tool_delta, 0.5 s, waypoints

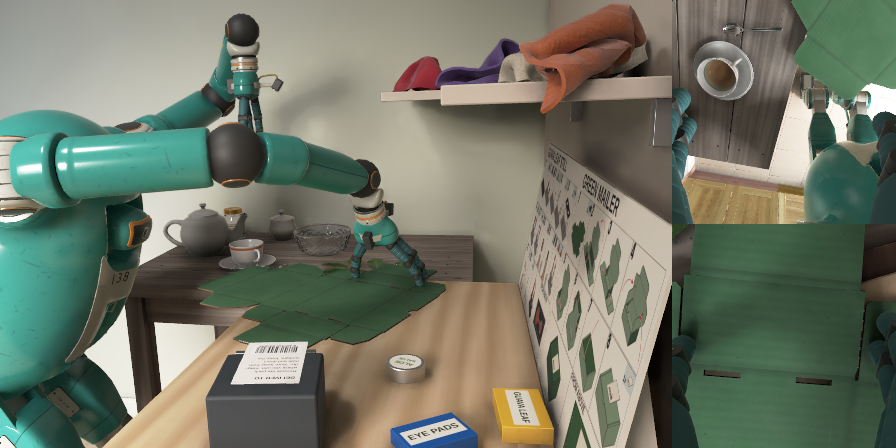R 93 361 1176, 23 91 35, 89 -5 -46, 126, tips 0 -75 145, 12 74 147, -12 72 147. L -199 82 1357, 0 100 0, -4 0 -100, 126, tips 0 75 145, 12 -74 147, -12 -74 147. Base. Camera 1192, -1 21 98, 100 4 0

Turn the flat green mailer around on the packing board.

R497454507518501463500t500499500i500500500m500492503 L501500500500500500500 B500500500
